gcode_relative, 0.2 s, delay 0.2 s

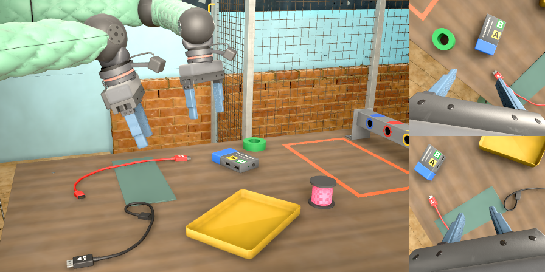R 810 -92 116, 29 13 -95, 32 -95 -3, 53. L 856 159 110, 16 -8 -98, -39 -92 2, 85. Camera 1228 -875 403, -33 89 -31, 94 34 0

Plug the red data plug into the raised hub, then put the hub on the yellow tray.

T1 G91 G1 X-0.8 Y44.1 Z-14.4 A0.3 B-3.2 C2.4 S41.0
T2 G91 G1 X17.5 Y-10.9 Z-21.3 A-0.4 B-1.1 C-2.3 S81.8
